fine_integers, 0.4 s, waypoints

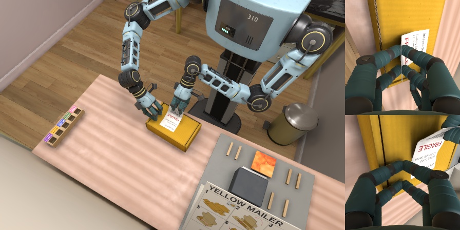R 471 -134 85, -2 57 -82, -8 82 57, 0, tips 18 -4 129, 19 5 129, -19 4 129, -19 -6 129. L 400 -66 115, 46 3 -89, 89 7 46, 0, tips 19 3 130, 19 -7 130, -19 -6 130, -19 4 130. Base. Camera 776 195 911, -38 -29 -88, -61 79 0
47137,-13357,8540,-1331,29894,9411,0,1850,-437,12862,1857,517,12905,-1857,398,12935,-1857,-557,12868,39985,-6643,11504,18844,20366,4931,0,1884,290,12977,1857,-688,13049,-1857,-605,13017,-1857,374,13028,0,0,0

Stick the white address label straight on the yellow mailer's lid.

47144,-13348,8543,-1328,29899,9409,0,1850,969,12060,1857,-1792,11458,-1857,-2001,11400,-1857,1712,11433,40123,-6646,11630,18828,20361,4953,0,1802,-1997,11492,1857,2810,10340,-1857,2806,10395,-1857,-3096,10204,3,-12,1
